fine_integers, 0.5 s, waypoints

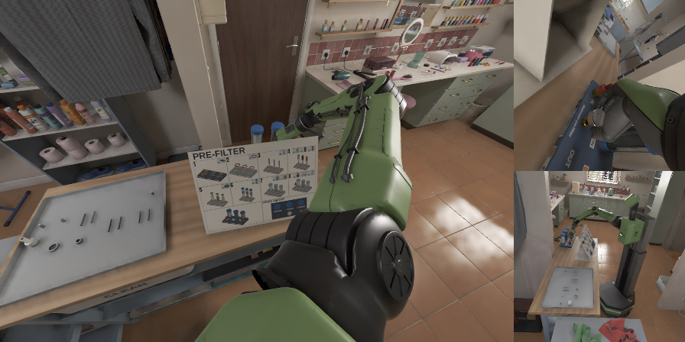R 417 -597 81, 21 -15 -97, 60 80 1, 32, tips 14 22 124, 23 70 125, 6 70 125, -11 43 56. Base. Head -49 48. Camera 102 -59 613, 44 -50 -75, -75 -66 0
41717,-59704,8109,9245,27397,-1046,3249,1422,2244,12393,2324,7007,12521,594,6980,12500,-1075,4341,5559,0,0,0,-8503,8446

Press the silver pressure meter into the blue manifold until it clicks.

41717,-59704,6709,10645,26953,-1118,1786,1598,4249,11894,2265,5991,12318,635,6050,12192,-974,4205,5674,1,0,-14,-8362,8446
